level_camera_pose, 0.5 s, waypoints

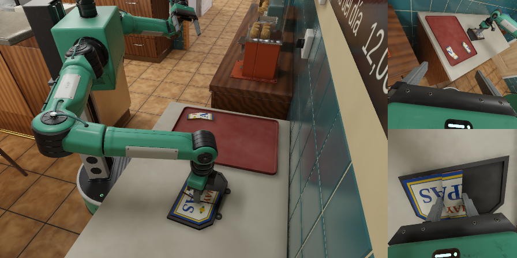R 12 674 484, -4 100 1, 37 0 93, 44. L -29 393 1184, 25 63 -74, -78 -32 -54, 110. Camera 702, -1 64 77, 100 1 0
R503669371496600501537500593044 L493598546525563426422468446110

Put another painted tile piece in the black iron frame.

R503669371498600493537507593034 L493598546526562426422468446110
